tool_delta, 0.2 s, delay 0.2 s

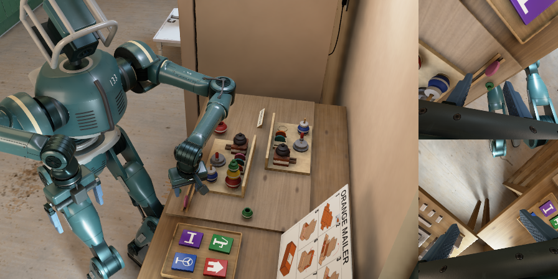R -342 827 692, 0 100 0, 68 0 74, 110. L -90 1002 928, -9 97 24, -94 0 -34, 56. Base. Camera 1088, -1 65 76, 100 2 0

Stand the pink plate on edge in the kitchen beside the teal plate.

R500500500 L500505502508523550500
